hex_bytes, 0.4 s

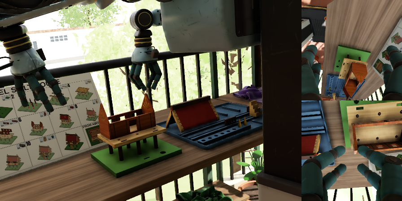R -34 180 998, -4 100 -1, -88 -3 -47, 20, tips 19 -18 131, 19 18 131, -19 18 131, -19 -18 131. L -289 141 717, 14 98 16, -73 0 68, 112, tips 19 66 131, 19 -66 131, -19 -66 131, -19 66 131. Base. Camera 398, -2 23 97, 99 11 0

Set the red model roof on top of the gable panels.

69F41F7FF8367D9EBACDE800800800800800800800800800800800800800800800800800800015800800800800800800800800800800800800800800800
